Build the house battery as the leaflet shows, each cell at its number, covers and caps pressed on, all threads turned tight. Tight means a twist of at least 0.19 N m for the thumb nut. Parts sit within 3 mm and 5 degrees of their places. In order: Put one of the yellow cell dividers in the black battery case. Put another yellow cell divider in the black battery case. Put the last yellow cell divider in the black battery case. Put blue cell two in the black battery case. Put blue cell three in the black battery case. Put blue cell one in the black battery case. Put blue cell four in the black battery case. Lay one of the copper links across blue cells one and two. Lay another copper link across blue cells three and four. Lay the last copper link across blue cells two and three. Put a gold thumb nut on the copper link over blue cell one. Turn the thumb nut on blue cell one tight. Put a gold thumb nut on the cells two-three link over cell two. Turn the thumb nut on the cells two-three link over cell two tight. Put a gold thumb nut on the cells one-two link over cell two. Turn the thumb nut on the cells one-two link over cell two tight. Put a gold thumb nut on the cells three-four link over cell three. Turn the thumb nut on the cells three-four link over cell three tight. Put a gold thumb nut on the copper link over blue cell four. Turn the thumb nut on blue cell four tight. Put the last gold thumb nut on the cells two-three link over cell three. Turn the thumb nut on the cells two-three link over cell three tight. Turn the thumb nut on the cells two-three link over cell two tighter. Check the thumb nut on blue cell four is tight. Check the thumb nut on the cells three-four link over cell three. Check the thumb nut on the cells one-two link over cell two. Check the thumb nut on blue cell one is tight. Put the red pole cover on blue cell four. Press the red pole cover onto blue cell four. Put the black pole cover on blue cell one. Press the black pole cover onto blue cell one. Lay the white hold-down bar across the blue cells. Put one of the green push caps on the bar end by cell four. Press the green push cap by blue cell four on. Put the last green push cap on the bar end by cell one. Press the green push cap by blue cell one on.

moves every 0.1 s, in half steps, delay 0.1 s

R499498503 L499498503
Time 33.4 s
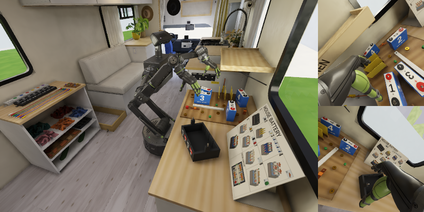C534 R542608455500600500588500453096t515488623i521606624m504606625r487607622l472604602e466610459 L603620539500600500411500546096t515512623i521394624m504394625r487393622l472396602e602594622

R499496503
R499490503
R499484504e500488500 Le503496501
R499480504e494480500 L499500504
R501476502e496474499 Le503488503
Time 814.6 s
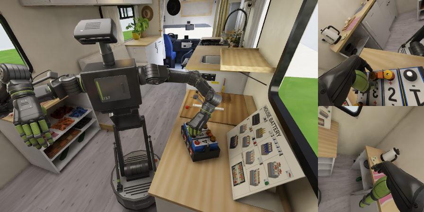C534 R394581347500600500554500416096t515488623i521606624m504606625r487607622l472604602e317572379 L541645399501600500582499558015t515475625i515433626m506456575r490460566l478461560e553597483

Lt500494499i501503499
Li500502499
Lt501484495i503520494m500500499r500500499l501500499
Lt504467486i507537483m500500497r500500497l501500497
Lt507454473i511548469
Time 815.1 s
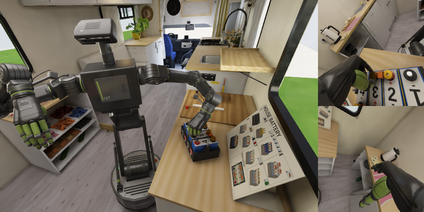C534 R394581347500600500554500416096t515488623i521606624m504606625r487607622l472604602e317572379 L541645399501600500582499558009t515470624i515436626m507456574r490460566l479461559e553597483

Lm500500497r500500497l501500497
Lt507455473i511547469m500500497r500500497l501499498
Lt506456474m500500497r500500497l501499498
Lt505458475m500500497r500500497l500500498
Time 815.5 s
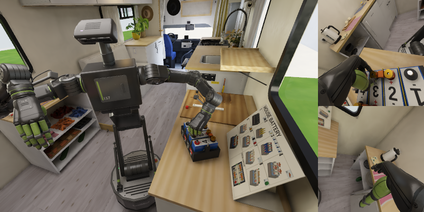C534 R394581347500600500554500416096t515488623i521606624m504606625r487607622l472604602e317572379 L542645398501600500582499558005t516467623i515437625m507456571r490460562l479461556e553597483

hold
Lm500500497r500499497l500500498
L493496505500512500500
L493496505501524502500m500500497l500499498
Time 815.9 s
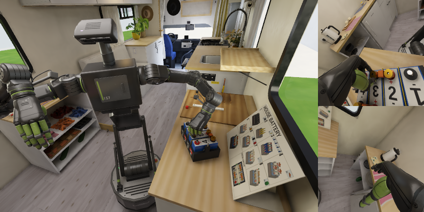C534 R394581347500600500554500416096t515488623i521606624m504606625r487607622l472604602e316572379 L542645399501600500582499557005t516466623i515436625m507456567r491460558l479460553e553597482

L496496506503530501500i511549469m500500497r499499498
L496496506502532499500
L494496506502534499500
L495496508502534499500t503460477i512550468m500499499r500498499l500499499
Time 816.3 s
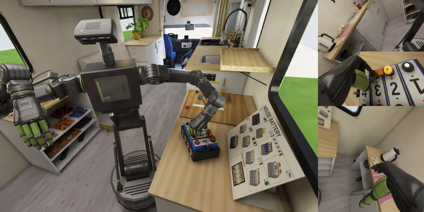C534 R394581347500600500554500416096t515488623i521606624m504606625r487607622l472604602e316572379 L542645398501600500592499538005t518465623i515435625m507456564r490459556l479459552e557593477

L495496508500526500500
L493496511503518501500
L493496511503514501500t500461477i512551467
L497496503500500500500
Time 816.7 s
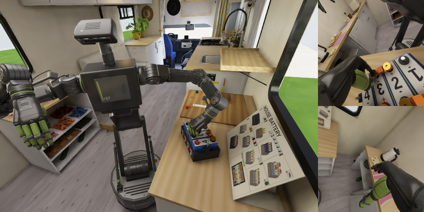C534 R394581347500600500554500416096t515488623i521606624m504606625r487607622l472604602e316572379 L542645398501600500597500523005t520464623i515435625m507455563r490457556l478458551e559590473

Lt499462478
L496496506
hold
hold
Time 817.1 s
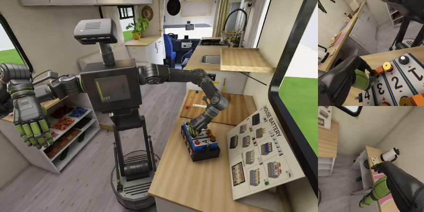C534 R394581347500600500554500416096t515488623i521606624m504606625r487607622l472604602e316572379 L543645398501600499597500525004t520464623i515435625m507455563r490457556l478458551e558591474

hold
L497496503500500500500t498463478
hold
hold
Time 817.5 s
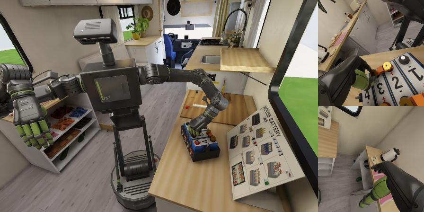C534 R394581347500600500554500416096t515488623i521606624m504606625r487607622l472604602e317572379 L543645397500600499597500526003t519463622i515435625m507455563r490457556l478458551e558591474

hold
Lt499465481i511549469
Lt498482493i505527490
L496496506502504499500t500501500i500499500
L496496506t500502500i500497500
Lt500503500i500495500
Lt498510500i500492499m500501503r500502502l500501502
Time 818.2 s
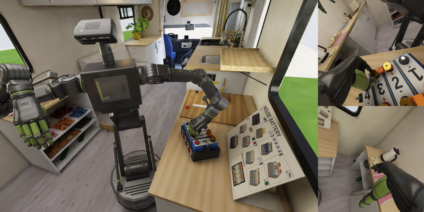C534 R394581347500600500554500416096t515488623i521606624m504606625r487607622l472604602e317572379 L543645398501600499597500525008t519467623i515432626m507455563r490457556l478458551e559590474

Lt497513501i501493500m500501506r500501504l500501503
Lt497509501i500497500r500503505l501502506
L498498501i500502500m499500506r500501506l500500504
Lm499500506l500500502
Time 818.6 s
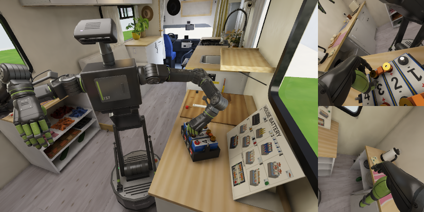C534 R394581347500600500554500416096t515488623i521606624m504606625r487607622l472604602e317572379 L542645398501600500597500524022t516478624i515426625m507456568r490460560l478460555e559590473

Lt499500500r500500504l500500502
Lr500500502
Lr500500502
L498494501m500500501l500500502
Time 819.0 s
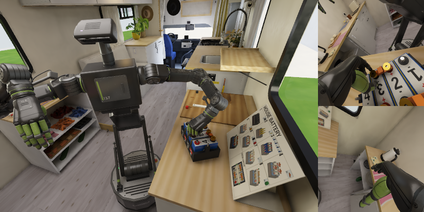C534 R394581347500600500554500416096t515488623i521606624m504606625r487607622l472604602e317572379 L542645398501600500597500524021t515478624i515428625m506456573r490460565l478460558e559590473

L498488501
L499464503l501500501
L499434503l501501501
L498438501
